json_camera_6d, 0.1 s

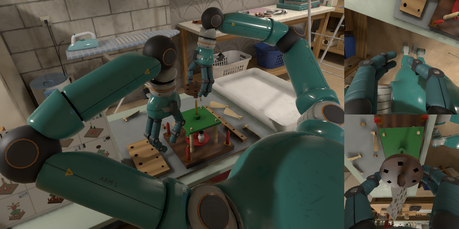R 88 -101 843, -17 87 46, 43 48 -76, 82, tips 0 -51 146, 12 49 146, -12 48 147. L -13 71 602, 5 84 54, 77 -38 52, 21, tips 0 19 145, 12 -18 146, -12 -19 147. Base. Camera 671, -8 -83 -55
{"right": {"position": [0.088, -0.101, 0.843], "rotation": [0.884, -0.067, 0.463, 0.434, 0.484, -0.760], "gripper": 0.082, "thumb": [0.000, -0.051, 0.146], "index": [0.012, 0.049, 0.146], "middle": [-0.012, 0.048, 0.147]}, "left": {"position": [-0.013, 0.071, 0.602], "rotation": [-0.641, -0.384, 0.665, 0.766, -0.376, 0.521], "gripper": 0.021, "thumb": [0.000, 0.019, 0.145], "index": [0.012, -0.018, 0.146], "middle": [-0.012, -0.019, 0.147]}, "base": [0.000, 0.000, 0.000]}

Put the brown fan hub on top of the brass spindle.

{"right": {"position": [0.088, -0.096, 0.846], "rotation": [0.885, -0.065, 0.462, 0.433, 0.485, -0.760], "gripper": 0.068, "thumb": [0.000, -0.035, 0.145], "index": [0.012, 0.035, 0.146], "middle": [-0.012, 0.035, 0.147]}, "left": {"position": [-0.013, 0.070, 0.602], "rotation": [-0.641, -0.384, 0.665, 0.766, -0.376, 0.521], "gripper": 0.021, "thumb": [0.000, 0.019, 0.145], "index": [0.012, -0.018, 0.146], "middle": [-0.012, -0.019, 0.146]}, "base": [0.000, 0.000, 0.000]}
